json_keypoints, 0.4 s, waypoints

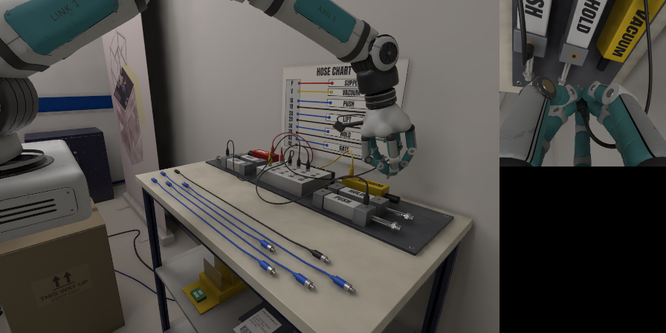R 750 -295 134, 26 -16 -95, 79 -53 30, 7, tips 0 -15 143, 11 -4 146, 6 7 144, -7 8 143, -11 -3 147. Base. Camera 130 -552 324, 59 75 -30, 79 -62 -1
{"arm": {"points": [719.0, -275.9, 248.1, 739.1, -288.3, 129.7, 760.2, -302.6, 137.8], "thumb": [0.0, -14.5, 143.3], "index": [10.8, -3.8, 145.8], "middle": [5.9, 7.1, 144.4], "ring": [-6.5, 8.0, 143.5], "little": [-11.5, -3.3, 146.7]}, "base": [0.0, 0.0, 0.000]}

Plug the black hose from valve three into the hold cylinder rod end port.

{"arm": {"points": [719.2, -275.6, 244.4, 742.2, -290.0, 127.1, 758.0, -300.6, 133.2], "thumb": [0.0, -3.7, 137.3], "index": [-12.2, 4.2, 128.7], "middle": [-7.1, -9.9, 129.4], "ring": [4.5, -7.0, 130.5], "little": [14.4, 4.7, 128.7]}, "base": [0.1, 0.0, 0.000]}
